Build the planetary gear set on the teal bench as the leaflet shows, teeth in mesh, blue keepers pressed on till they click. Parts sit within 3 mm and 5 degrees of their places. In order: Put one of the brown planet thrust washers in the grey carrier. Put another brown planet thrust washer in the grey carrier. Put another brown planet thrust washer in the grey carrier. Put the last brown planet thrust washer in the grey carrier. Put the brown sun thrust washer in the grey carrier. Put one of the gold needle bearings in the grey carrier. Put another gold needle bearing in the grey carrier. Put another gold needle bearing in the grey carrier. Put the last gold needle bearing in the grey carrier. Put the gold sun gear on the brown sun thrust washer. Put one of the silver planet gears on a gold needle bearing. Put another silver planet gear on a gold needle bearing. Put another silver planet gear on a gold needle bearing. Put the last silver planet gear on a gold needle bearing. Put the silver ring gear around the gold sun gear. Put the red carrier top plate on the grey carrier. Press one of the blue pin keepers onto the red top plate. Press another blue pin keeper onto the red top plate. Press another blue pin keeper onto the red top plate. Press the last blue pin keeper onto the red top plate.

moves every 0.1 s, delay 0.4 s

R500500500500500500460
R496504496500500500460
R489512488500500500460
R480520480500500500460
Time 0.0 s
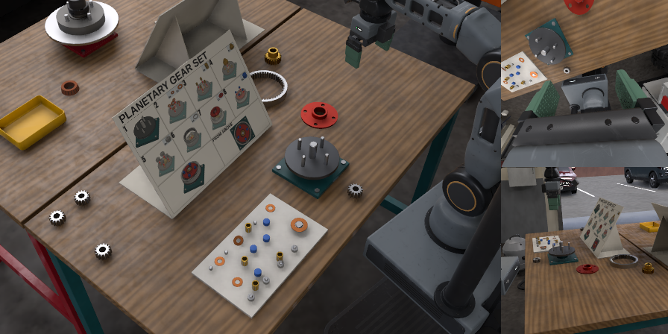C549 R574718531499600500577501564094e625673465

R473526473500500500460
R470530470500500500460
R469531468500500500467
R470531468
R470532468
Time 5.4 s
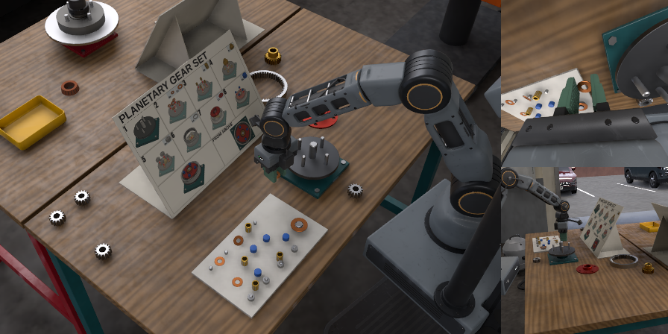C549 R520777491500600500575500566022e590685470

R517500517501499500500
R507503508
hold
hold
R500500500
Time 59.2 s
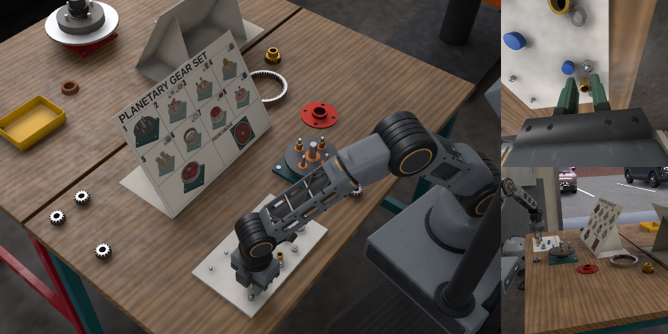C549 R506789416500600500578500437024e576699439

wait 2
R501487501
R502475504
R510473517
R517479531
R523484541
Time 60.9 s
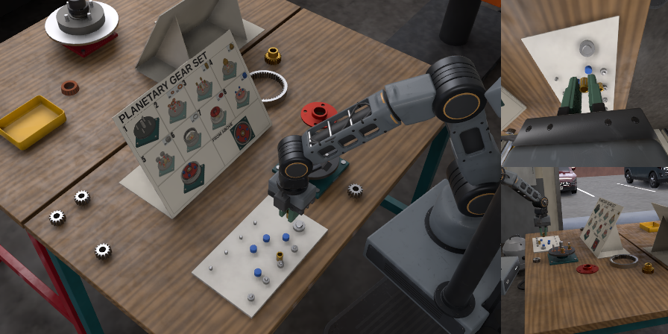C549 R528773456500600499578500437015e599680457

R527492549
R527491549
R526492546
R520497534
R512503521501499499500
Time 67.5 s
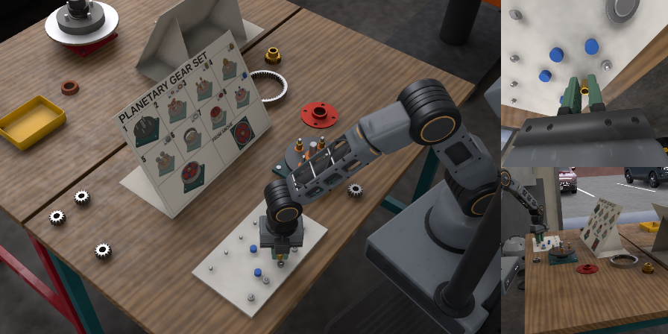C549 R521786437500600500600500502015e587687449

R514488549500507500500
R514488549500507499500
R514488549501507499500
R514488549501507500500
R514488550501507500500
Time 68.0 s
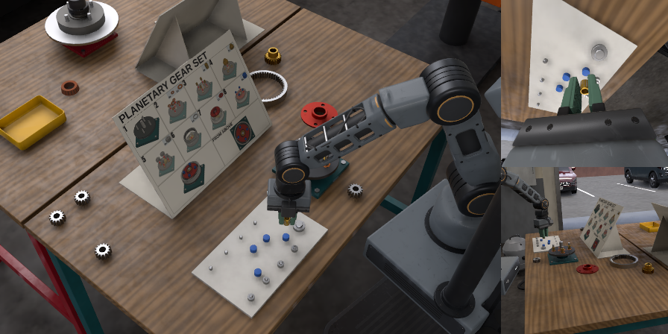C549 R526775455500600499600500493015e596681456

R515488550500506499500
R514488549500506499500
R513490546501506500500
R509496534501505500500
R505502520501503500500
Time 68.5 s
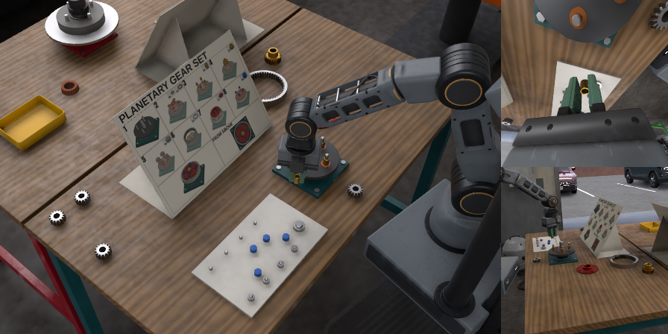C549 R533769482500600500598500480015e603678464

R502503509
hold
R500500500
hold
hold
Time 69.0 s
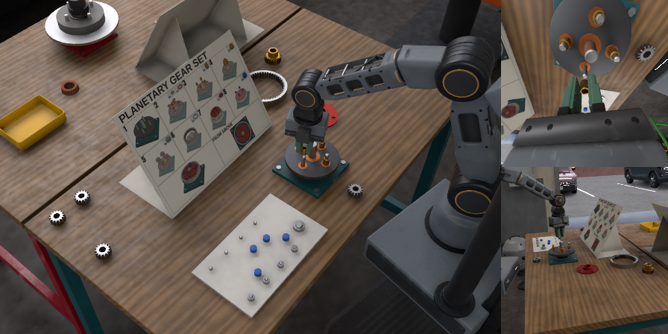C549 R538766500500600500596500472015e606678469

hold
R500506499
R500512499
R500515500
R500516500
R500521500
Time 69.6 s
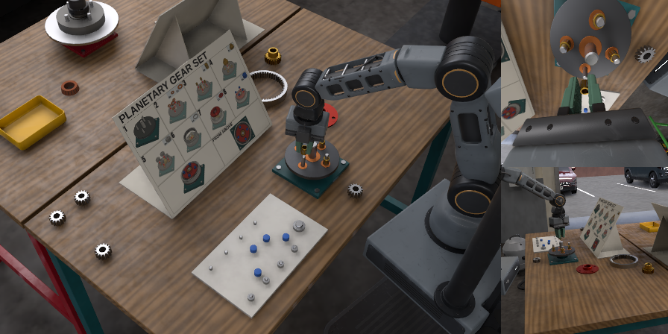C549 R538766500500600500596500472015e606678469

R500521500500500500510
R500513499500500500506
hold
hold
R500500500
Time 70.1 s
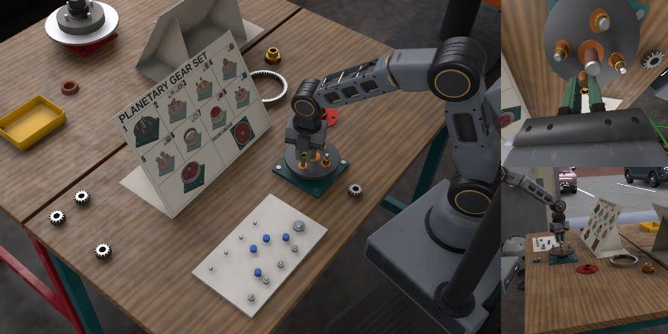C549 R538775500500600500596500472015e602679471

hold
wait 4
R500498500
R500493500e500493500
R500486500e500486500
R500480501e500481500
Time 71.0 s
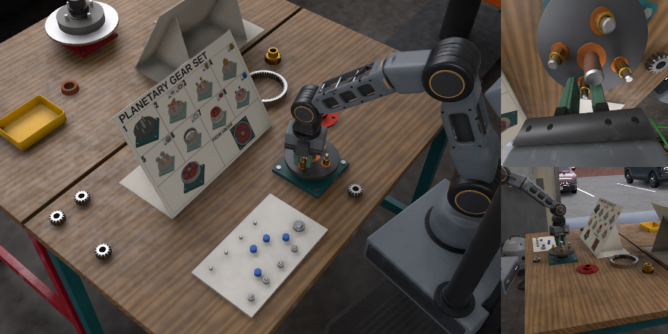C549 R538778500500600500596500472021e600680471

R500475501e502479499
R500474500e502478499
R500478500e500479500
R500481500e499479500
R500479500e500479500
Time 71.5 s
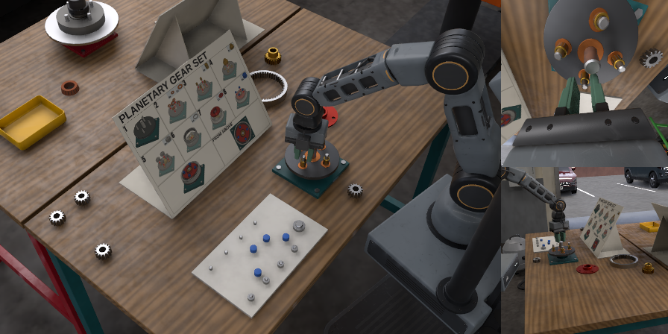C549 R538773500500600500596500472021e601675471

R500479500e500479500
R500479500e500479500
R500480500e500479500
R500480500e500479500
R500480500e499479500
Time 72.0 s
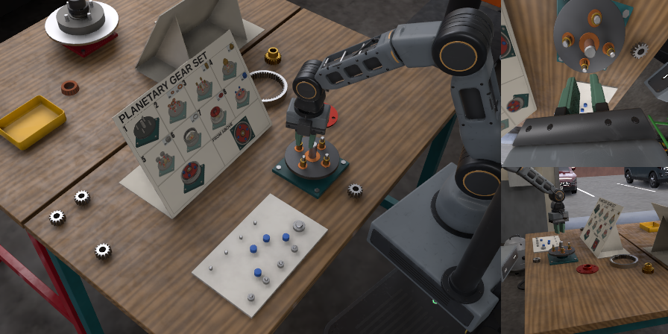C549 R538759500500600500596500472021e601663471

R500483500e498480501
R500490500e497485501
hold
hold
hold
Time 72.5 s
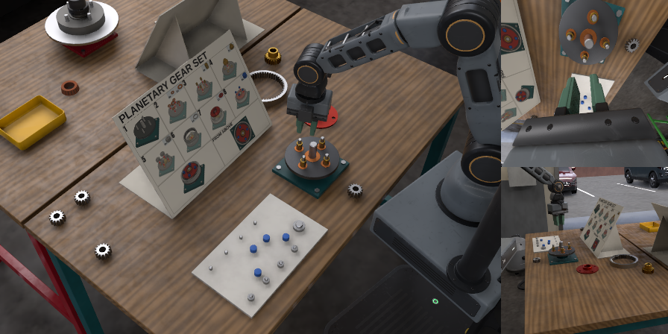C549 R538748500500600500596500472021e601652471

hold
hold
B503500500
B514500500
B529500500
B541500500
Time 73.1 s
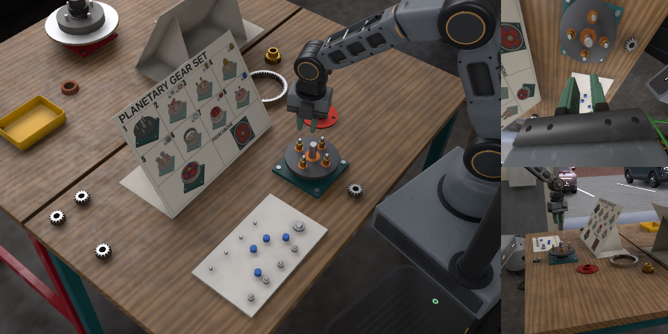C549 R538747500500600500596500472021e600648472

B545500500
B539500500
B525500500
hold
hold
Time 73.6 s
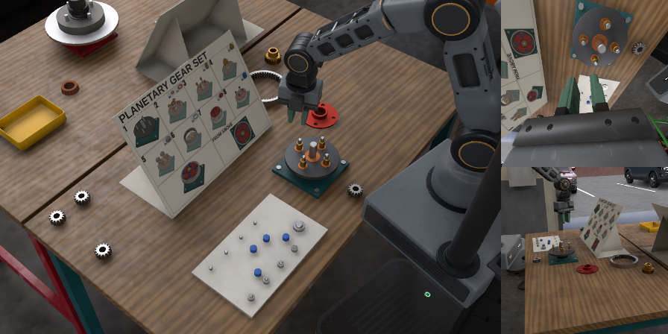C549 R531747508500600500596500472021e593648480

hold
hold
R500503512501499500521
R501506525502497500500
R501510539503496499500
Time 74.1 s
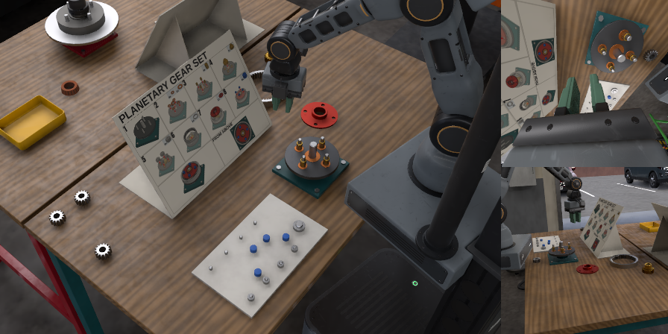C549 R524746516500600500596500472021e586648489

R500513547504495499500
R500513551505494499500
R501513552505494499500
R501513552506494499500
R501514552506494499500
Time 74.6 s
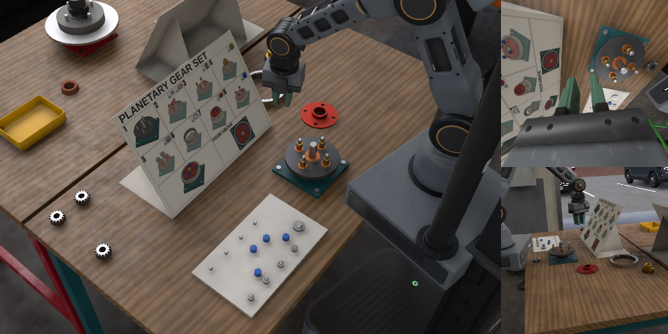C549 R524748524500600502597500475021e584650492

R501514552505494499500
R500513552505494500500
R500513552506494500500
R500513552506494500500
R500513552505494500500
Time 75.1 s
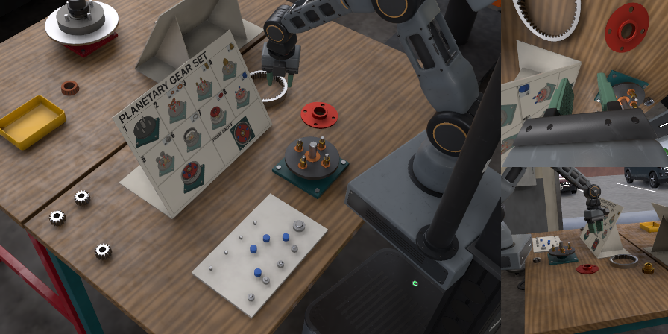C549 R523756554502599512599500487042e577659505

R500514553505494500500
R500514552506494500500
R500513552506494501500
R500513552506494501500
R500513552505494500500
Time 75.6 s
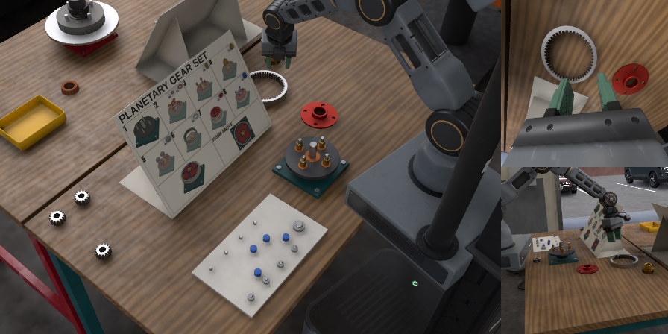C549 R523763581500598521600500498042e573671519

R500515549505494500500
R500517543505495501500
R500519527504497501500
R500519512
R499512503501499500500
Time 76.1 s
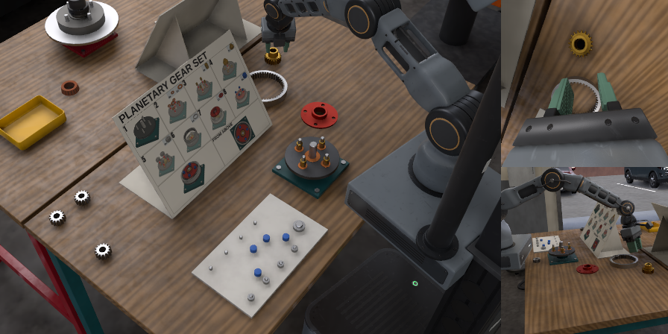C549 R523770609498596529600500509042e571691533

hold
hold
hold
hold
R497507499
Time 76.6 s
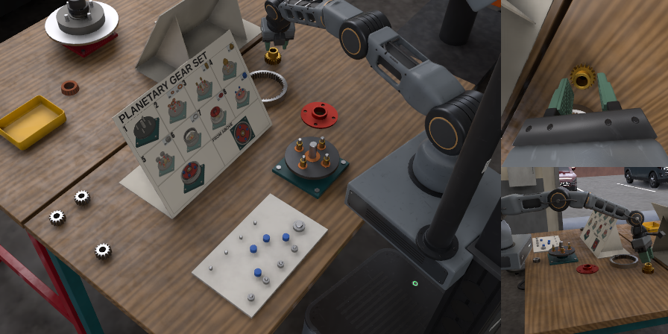C549 R523779622495594533599500514042e571709539

R495514499
R496519499
R498517500
R500511500
hold
hold
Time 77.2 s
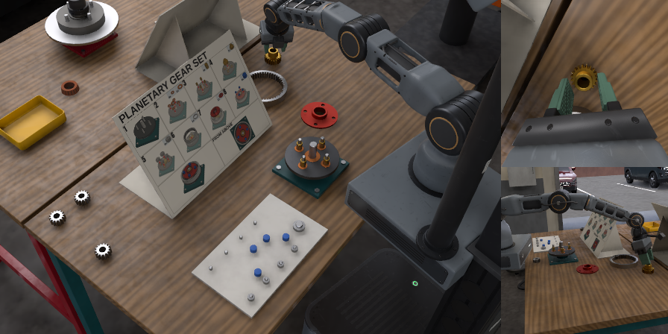C549 R521782622495594534599500514042e571712538

R500499500500500500480
R500500500
hold
hold
hold
hold
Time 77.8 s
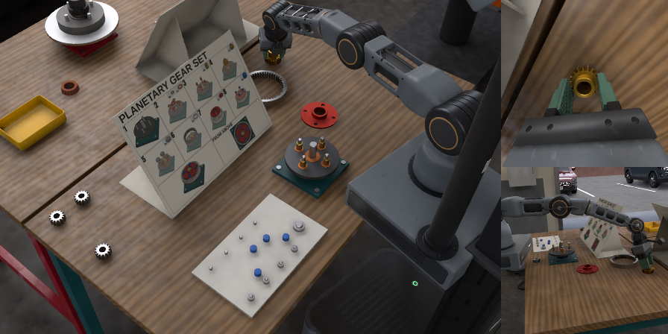C549 R521787622495594534599500514042e570717539

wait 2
R501490497
R501480492500501500500
R502477480500503500500
R506482466500506500500
R508485456500507500500
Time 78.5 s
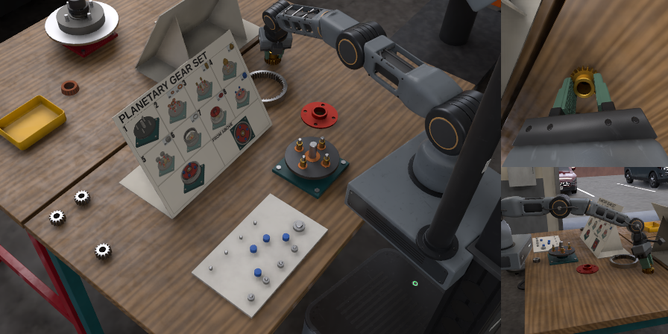C549 R521787622495594534599500514032e570717539

R508486451500508500500
R509488448500508500500
R509489447500508500500
R509488448499508500500
R508488448499509500500
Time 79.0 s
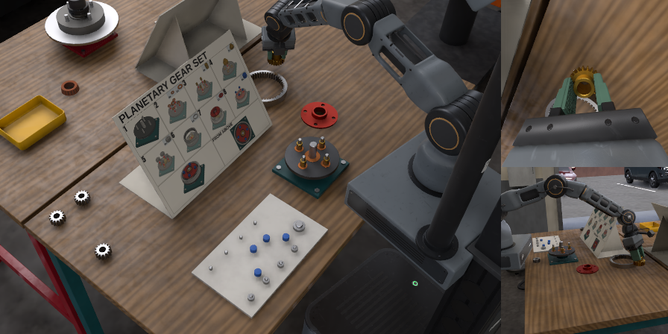C549 R524778608498594534600500507032e570692533

R508489448500509500500
R509489448500508500500
R509488448499508499500
R509488448499508499500
R508489448500509500500
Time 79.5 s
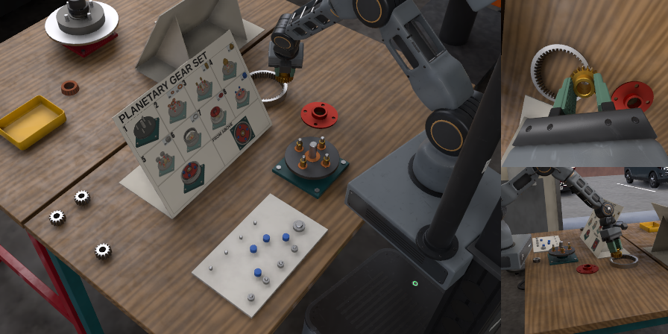C549 R529773581503594534600500491032e573671518

R508489448500509500500
R509489448500508500500
R509489448500508500500
R508488448500509500500
R508488448499509499500
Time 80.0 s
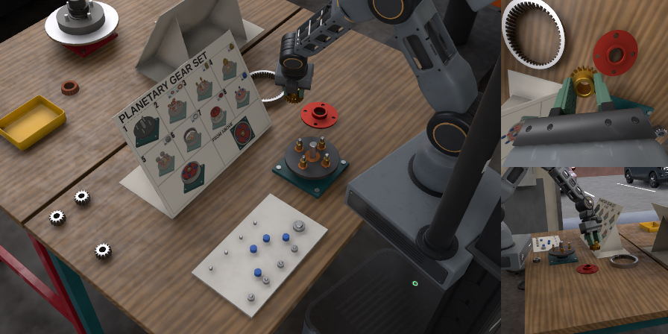C549 R534767553508594533597500476032e577658503

R508489449499508499500
R508489449500508500500
R506494459500507500500
R504501474500505500500
R501503488
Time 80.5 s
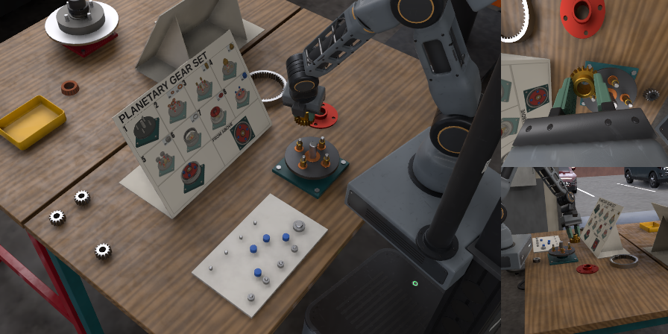C549 R539762528512594532593501463032e583650489

hold
hold
hold
hold
hold
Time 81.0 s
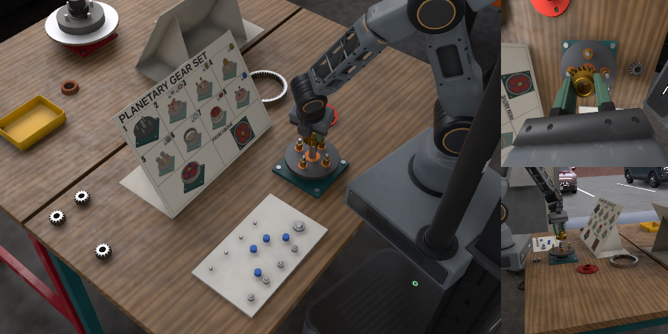C549 R543760507516594530588500453032e587647481

R501505500
R503510500
R503512500
R501512500
R500516500
R500521499
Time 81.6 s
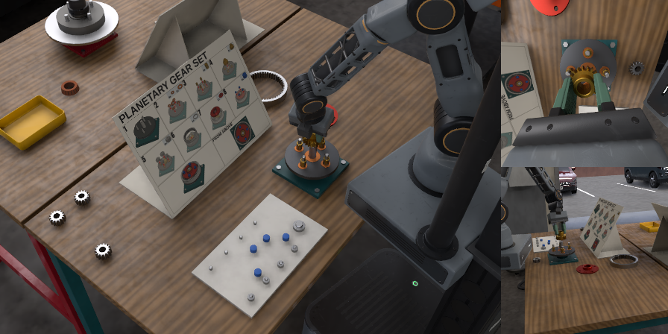C549 R543761507516594530588500453032e586648481

R500521499
R500519499499500500510
R500511499499500500506
hold
hold
